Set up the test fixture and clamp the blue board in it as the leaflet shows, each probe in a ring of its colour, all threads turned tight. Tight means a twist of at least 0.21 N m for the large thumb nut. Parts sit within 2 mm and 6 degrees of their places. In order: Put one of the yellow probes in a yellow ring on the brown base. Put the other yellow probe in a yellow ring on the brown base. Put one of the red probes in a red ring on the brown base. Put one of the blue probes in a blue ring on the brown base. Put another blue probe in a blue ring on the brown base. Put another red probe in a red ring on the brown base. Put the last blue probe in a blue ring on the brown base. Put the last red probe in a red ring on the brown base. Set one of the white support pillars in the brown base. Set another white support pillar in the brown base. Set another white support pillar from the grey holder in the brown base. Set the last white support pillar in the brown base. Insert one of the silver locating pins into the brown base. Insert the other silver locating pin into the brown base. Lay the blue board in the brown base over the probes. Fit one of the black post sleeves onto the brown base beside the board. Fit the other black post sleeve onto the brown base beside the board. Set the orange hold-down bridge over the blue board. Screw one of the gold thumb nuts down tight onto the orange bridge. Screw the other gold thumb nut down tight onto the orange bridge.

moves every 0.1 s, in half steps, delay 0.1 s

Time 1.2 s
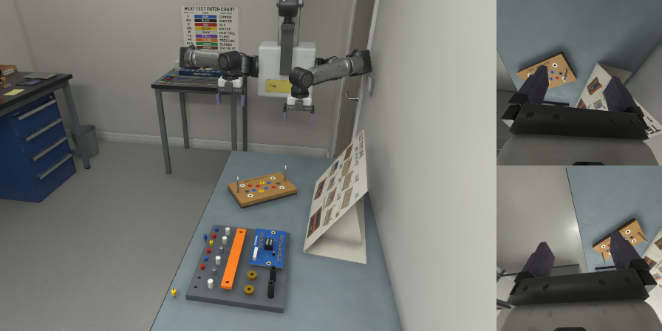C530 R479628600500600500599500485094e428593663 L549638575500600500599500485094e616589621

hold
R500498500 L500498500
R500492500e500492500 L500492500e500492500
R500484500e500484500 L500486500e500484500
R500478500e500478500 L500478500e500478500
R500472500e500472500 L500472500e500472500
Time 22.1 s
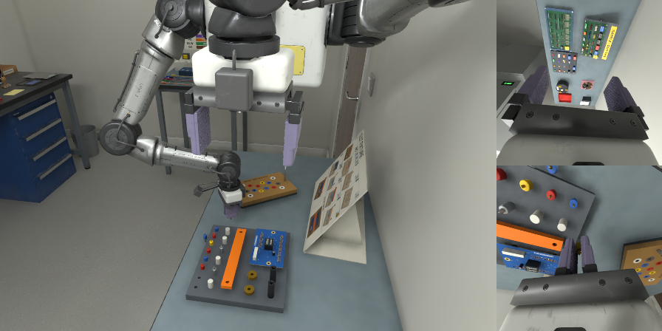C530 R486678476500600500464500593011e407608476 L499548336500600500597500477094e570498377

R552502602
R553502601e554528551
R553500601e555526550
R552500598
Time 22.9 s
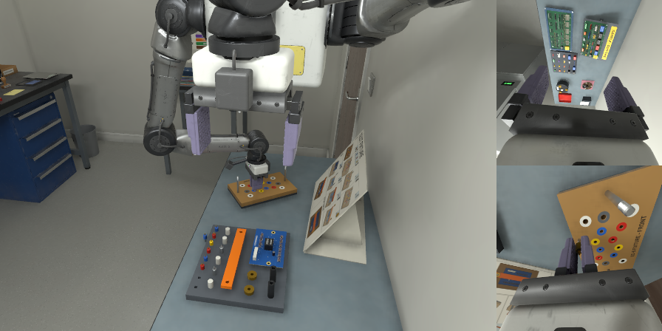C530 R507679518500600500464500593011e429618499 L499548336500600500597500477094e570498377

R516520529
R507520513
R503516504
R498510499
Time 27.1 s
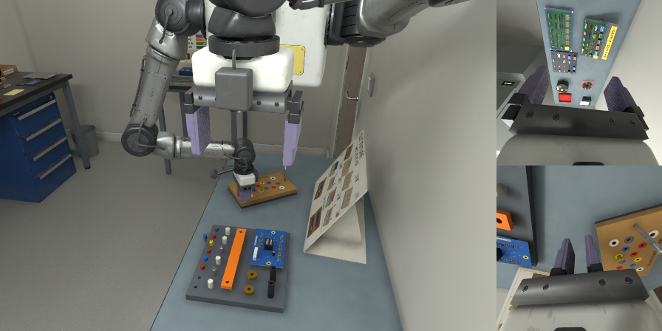C530 R493678494500600500469500595021e414613486 L499548336500600500597500477094e570498377

R445500403500506500500
R445500403498506499500
R445500403498506499500
R446502406500504500500e464464456
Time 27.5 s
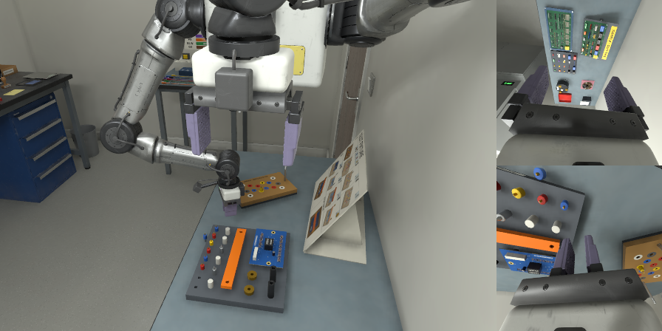C530 R483678476500600500472500596021e404606477 L499548336500600500597500477094e570498377

R452504416500504500500e471468460
R461506429
R473514456500502500500
R485522474
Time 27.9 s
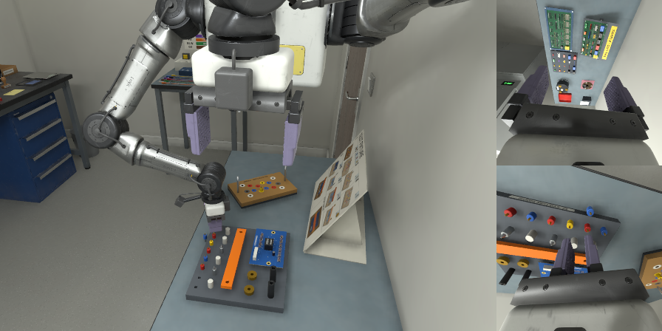C530 R472678456501600500475500597021e398600469 L499548336500600500597500477094e570498377

R495522488
R499518497
R501512503
hold
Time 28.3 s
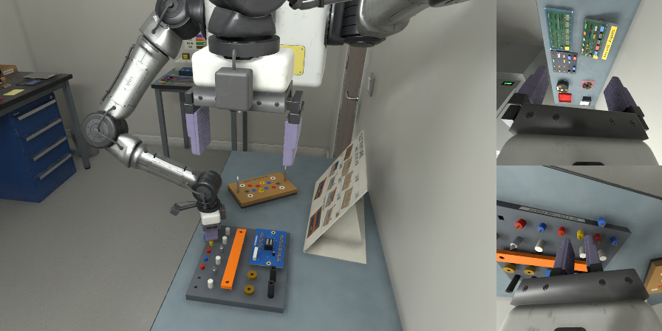C530 R470683452501600500476500597021e398600468 L499548336500600500597500477094e570498377

hold
hold
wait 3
R497508501
R497516501
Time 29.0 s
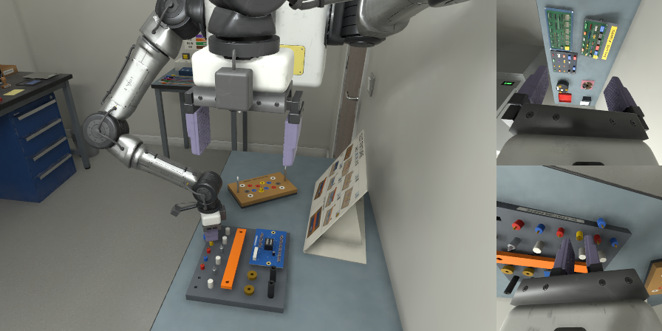C530 R470683452500600500476500597021e399600468 L499548336500600500597500477094e570498377

R497522501
R500524500
R500522500
R502518501
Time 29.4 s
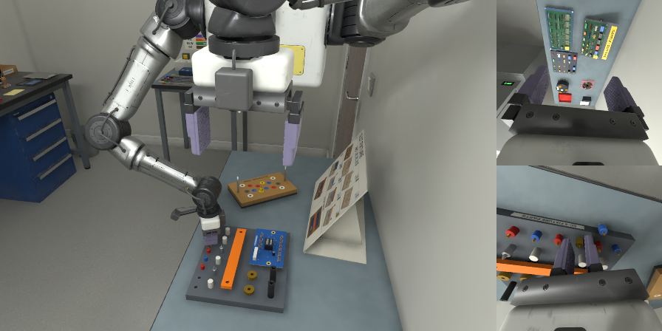C530 R469688452500600500476500597021e400601469 L499548336500600500597500477094e570498377

R500514500
R500508500
R500504500
hold
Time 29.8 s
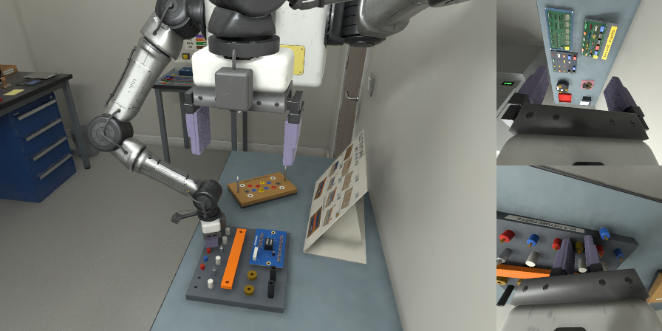C530 R470690452500600500476500597021e401602469 L499548336500600500597500477094e570498377

hold
hold
R500500500500500500486
hold
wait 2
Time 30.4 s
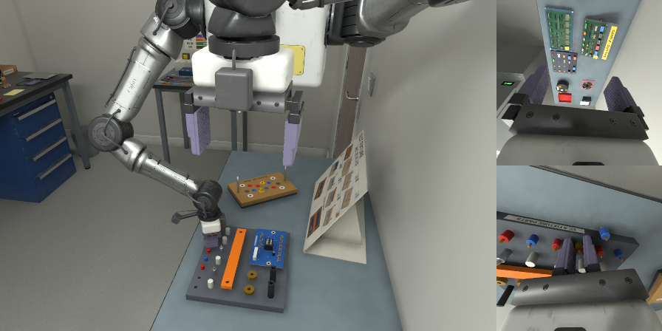C530 R470691452500600500476500597012e402602469 L499548336500600500597500477094e570498377

hold
hold
R500492500
R500480500
R502462505
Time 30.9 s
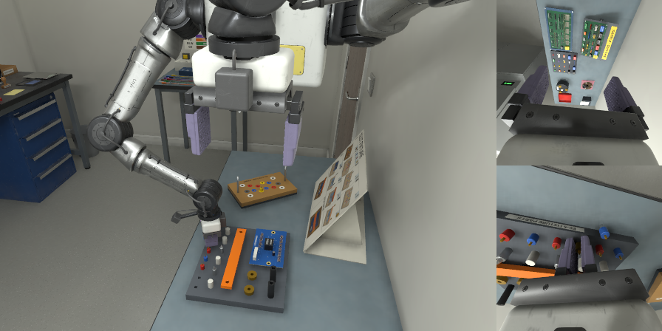C530 R470690452500600500476500597010e401602469 L499548336500600500597500477094e570498377

R508448518
R522448544
R537462572
R548480593e520524535
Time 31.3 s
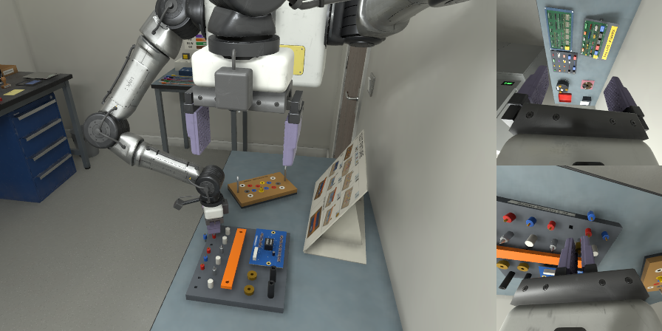C530 R473680459500600500476500597010e398600471 L499548336500600500597500477094e570498377

R550492601e529530538
R552498602
R552500602
R552500602
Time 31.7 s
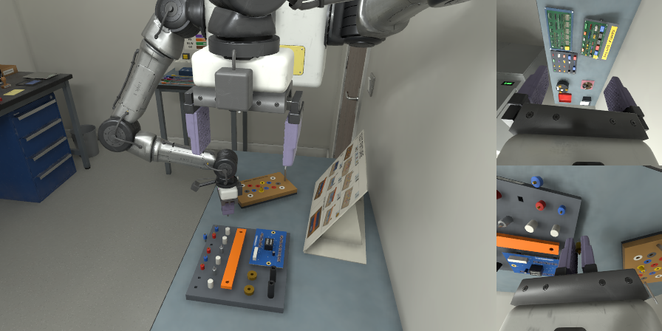C530 R483678480500600500476500597010e404606479 L499548336500600500597500477094e570498377

R550500601502502501500
R550500601e548526550
R550500601
R550500601
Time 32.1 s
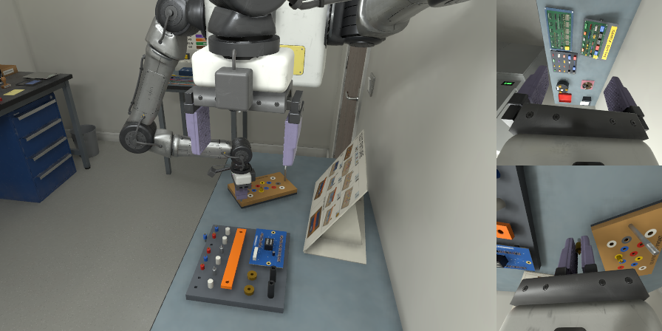C530 R494678501500600500477500597010e413613491 L499548336500600500597500477094e570498377

R550500601
R552498602
R551498600e557512555
R547500595e555510550
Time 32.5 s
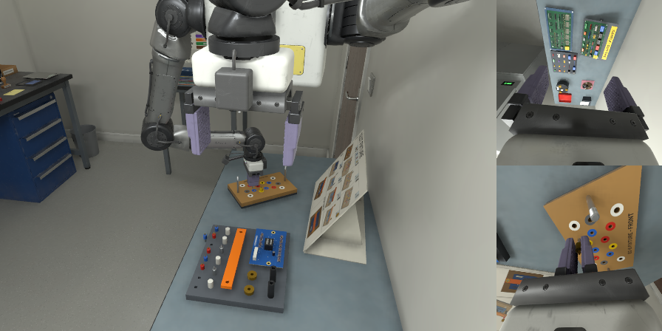C530 R504678523500600500477500597010e424616504 L499548336500600500597500477094e570498377

R541502581e549506544
R530508563
R520516540
R509522521
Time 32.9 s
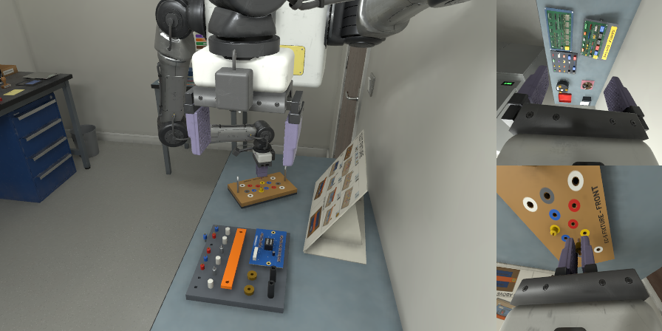C530 R511678538500600500477500597010e435618513 L499548336500600500597500477094e570498377

R505518507
R502512501
R500508500
hold
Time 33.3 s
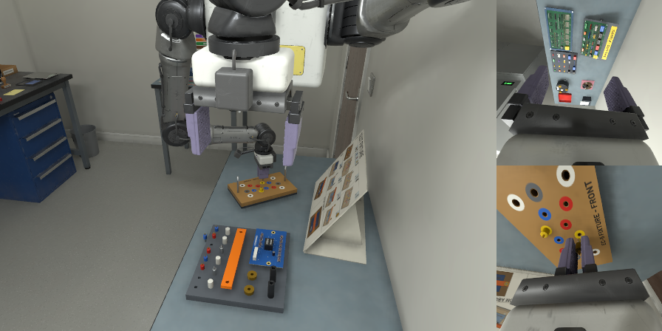C530 R513682540500600500477500597010e437618515 L499548336500600500597500477094e570498377

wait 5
R498502499
R497506501
R497510501
R499510502
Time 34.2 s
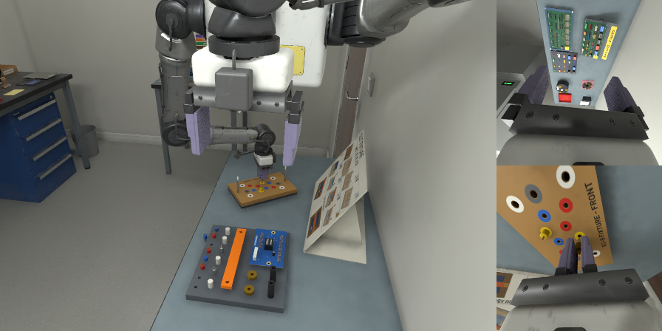C530 R513683540500600500477500597010e437618515 L499548336500600500597500477094e570498377

R502510501
R500510500
R500510500
R500510500
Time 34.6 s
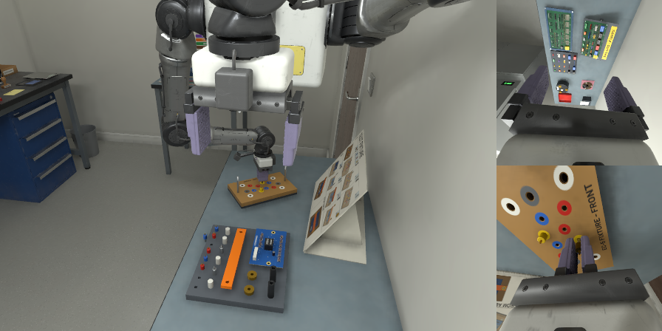C530 R513685541500600500477500597010e438618515 L499548336500600500597500477094e570498377

R500510500
R500510500
R500510500
R500508500
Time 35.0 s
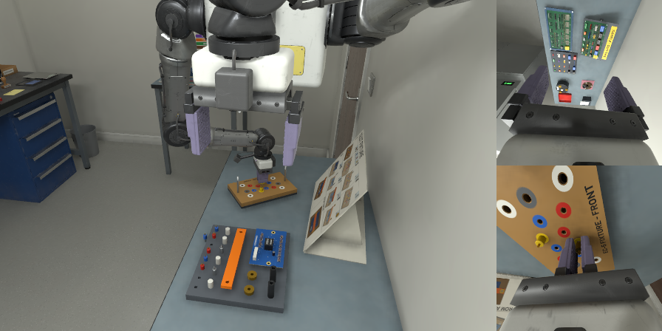C530 R513688541500600500477500597010e438618515 L499548336500600500597500477094e570498377

R500506500
hold
hold
R500500500
hold
hold
hold
R500500500500500500510
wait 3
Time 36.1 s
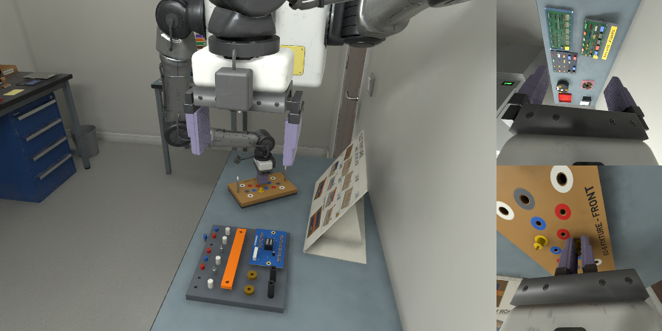C530 R513689541500600500477500597010e439618515 L499548336500600500597500477094e570498377

hold
hold
R500496500
R500484500
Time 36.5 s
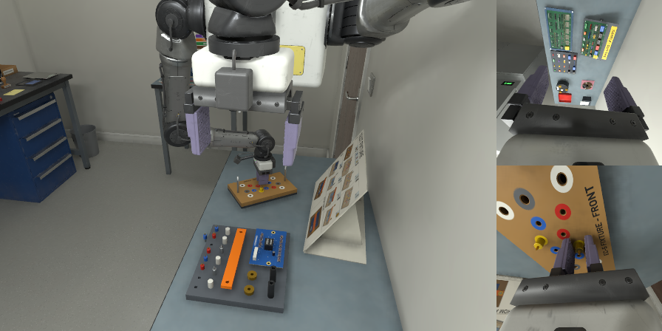C530 R512689541500600500477500597020e439618515 L499548336500600500597500477094e570498377

R497470496
R491456486
R481454467
R468466437
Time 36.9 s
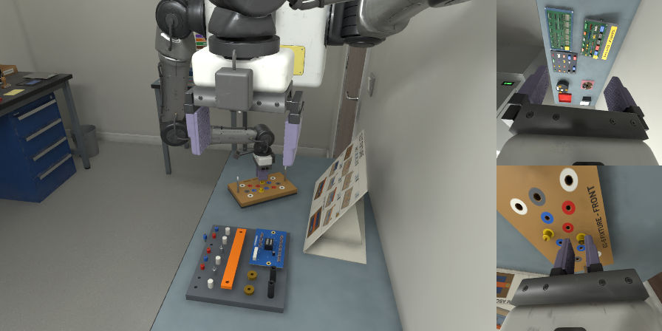C530 R511681539500600501477499597020e436618515 L499548336500600500597500477094e570498377

R456482416e446496449
R450492406e443494440
R450498406e444490443
R450500407e447486447
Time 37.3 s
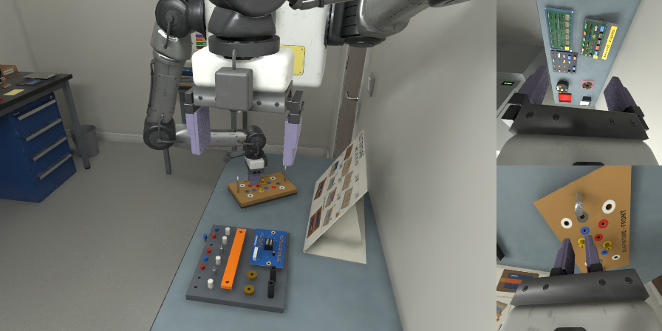C530 R503678521500600501477499597020e425617506 L499548336500600500597500477094e570498377

R451502408e449484446
R450502406e451482447
R452500407e453480448
R450500407e454476451
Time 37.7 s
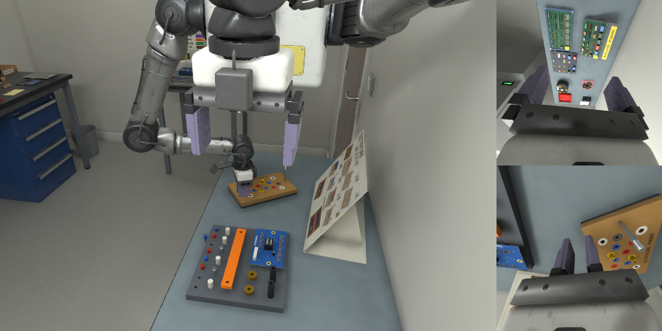C530 R492678502500600501477499597020e414613494 L499548336500600500597500477094e570498377

R451500408e456474451
R452500407e459472453
R450500406e461470454
R450500407e463468455
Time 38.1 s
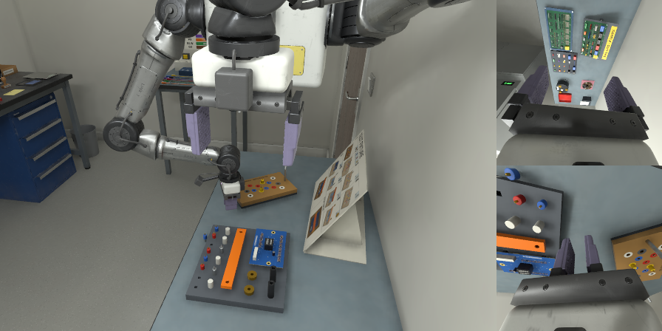C530 R482678482500600501477500597020e405608484 L499548336500600500597500477094e570498377

R453500414e468470458
R461504425e476474464
R468510440
R479518462
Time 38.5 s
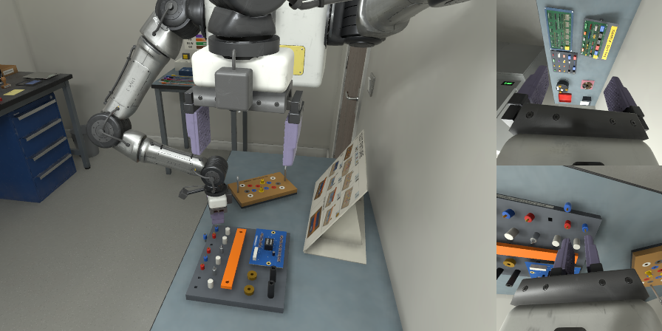C530 R473678465500600500477500597020e398602475 L499548336500600500597500477094e570498377

R490524481
R498520495
R500514500
R499508502
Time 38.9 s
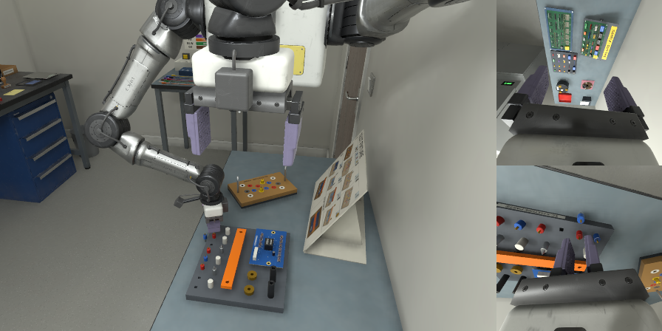C530 R471682461500600500477500597020e398601473 L499548336500600500597500477094e570498377

hold
R500502500
hold
R502500501
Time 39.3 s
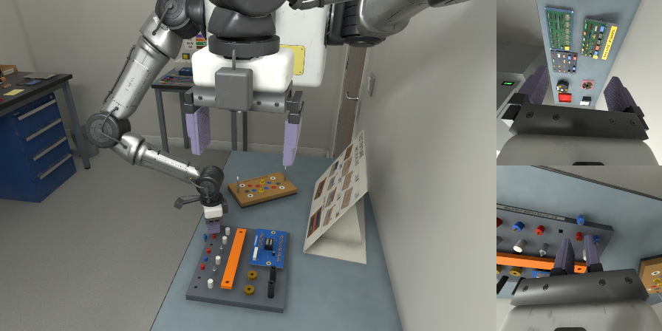C530 R471683461500600500477500597020e398601473 L499548336500600500597500477094e570498377

hold
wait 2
R500506500
R501514498
R501522498
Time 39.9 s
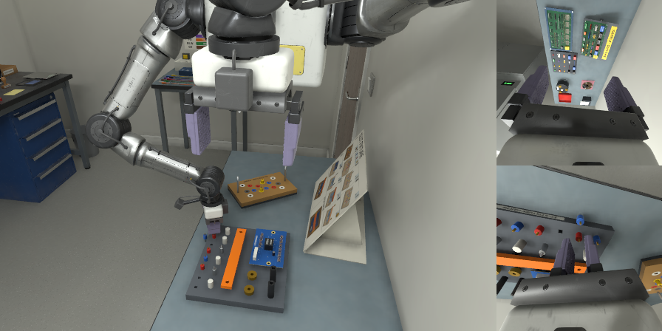C530 R471684461500600500477500597020e399601473 L499548336500600500597500477094e570498377

R500526500
R499524502
R500520500
R501512498
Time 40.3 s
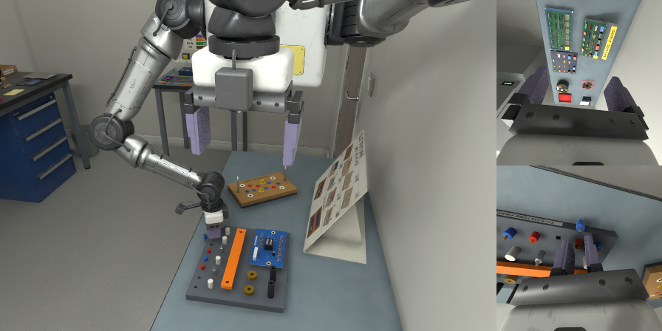C530 R471689461500600501477499597020e401603473 L499548336500600500597500477094e570498377

R500508500
hold
R500502500
hold
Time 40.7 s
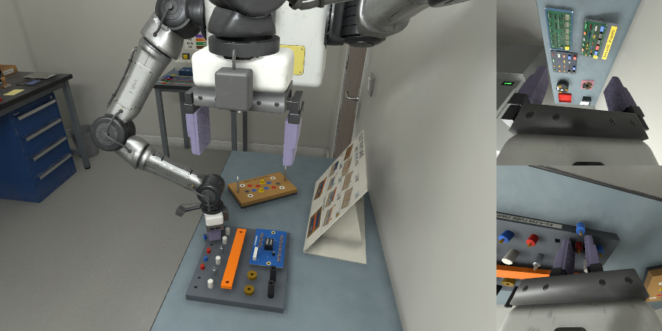C530 R471691461500600500477500597020e401603474 L499548336500600500597500477094e570498377

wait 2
R500500500497500501486
hold
R499500502500500500500
hold
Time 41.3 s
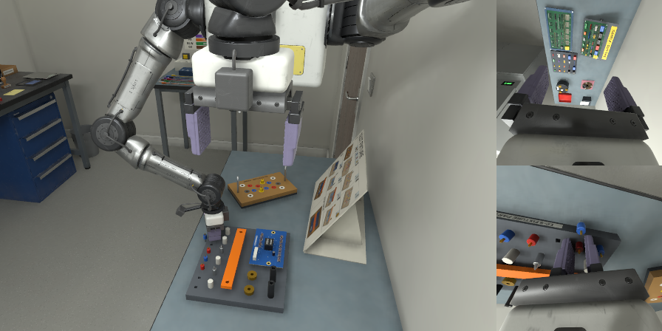C530 R471691461500600499477501597020e402604474 L499548336500600500597500477094e570498377

hold
hold
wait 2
R501492498
R501480498
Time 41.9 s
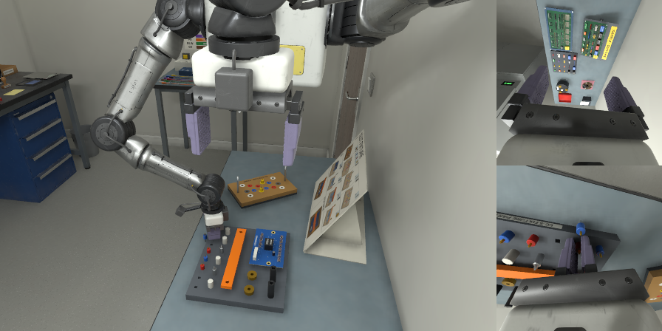C530 R471691461500600500477500597010e401604474 L499548336500600500597500477094e570498377

R503464506500498500500
R508450518500496500500
R520448540500492500500
R534462568500488500500e508510515
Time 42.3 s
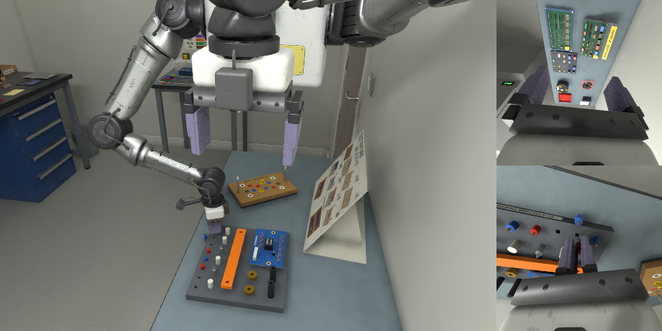C530 R472683462500600500475500597010e399602474 L499548336500600500597500477094e570498377

R547480591500486500500
R549492599500486500500
R548498598500486500500
R549500596500486500500
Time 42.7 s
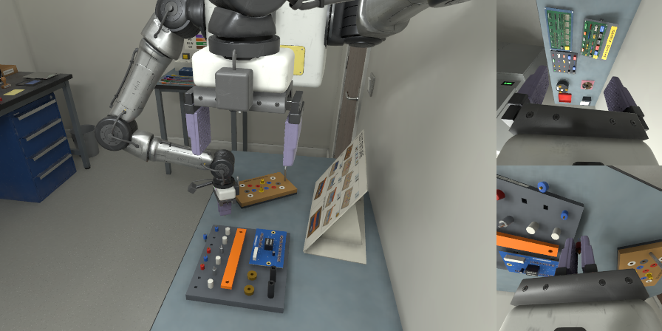C530 R480678479500600500466500594010e403606480 L499548336500600500597500477094e570498377

R550502597500484500500
R549502599502484501500e549528535
R548500598500484500500e552526534
R549500596500484500500
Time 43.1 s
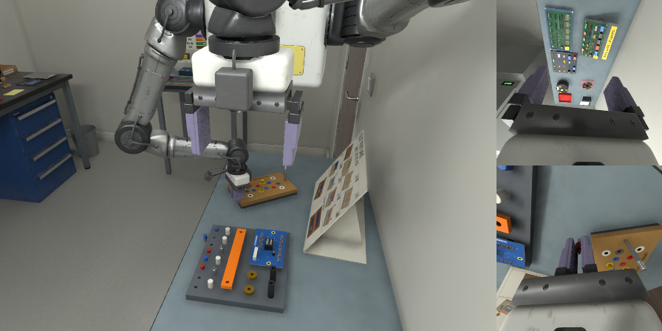C530 R490678500500600500456500590010e412612488 L499548336500600500597500477094e570498377

R548500598500486500500
R549500599500486500500
R547500591500488500500
R540502578500490500500e551512536
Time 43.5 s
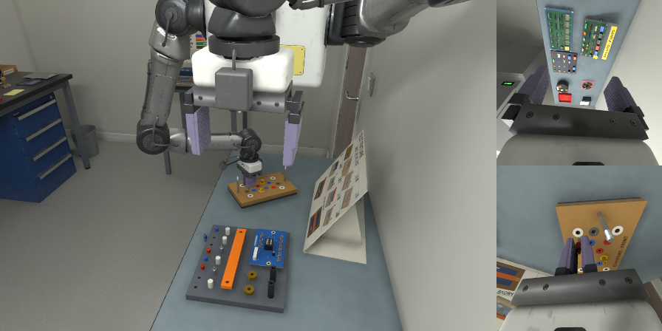C530 R500678521500600499447501585010e424617498 L499548336500600500597500477094e570498377

R530508559500492500500
R517518536500494500500
R509522521502496501500
R503520506
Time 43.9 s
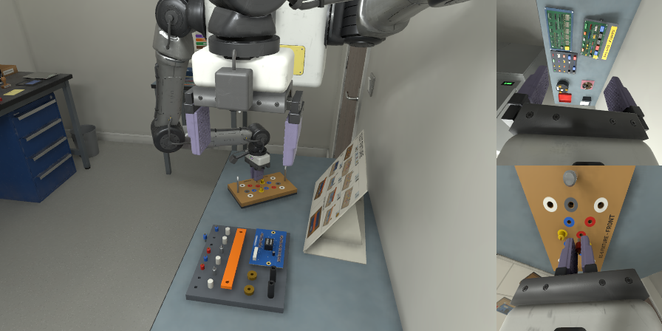C530 R507680534500600499441501581010e433619505 L499548336500600500597500477094e570498377

R502512501
R498508499
hold
hold
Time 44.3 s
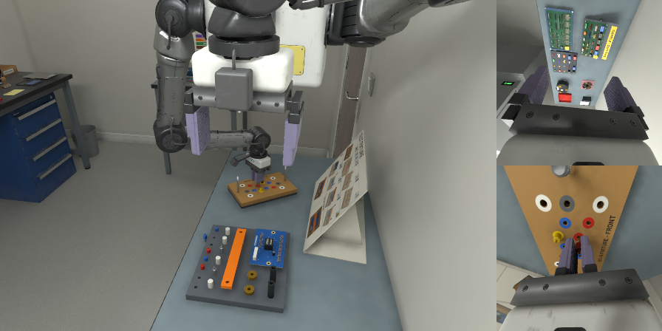C530 R507683535499600499441500581010e434619505 L499548336500600500597500477094e570498377

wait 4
R502502501
R503506499
R504510500
R502510501
